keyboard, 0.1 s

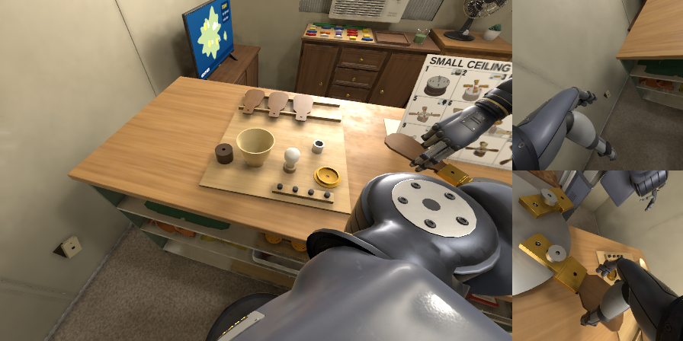R 458 380 358, -10 98 18, -85 1 -53, 88, tips 15 -5 124, 24 98 125, 6 98 125, -10 40 63, -22 39 57. L -466 281 -36, 0 100 0, 64 0 -77, 96, tips 15 12 123, 21 -106 124, 4 -106 125, -13 -107 122, -28 -104 102. Base. Head -40 50. Camera 503, 0 77 64, 100 0 0

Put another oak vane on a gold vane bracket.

R> r10 little 0 0 1
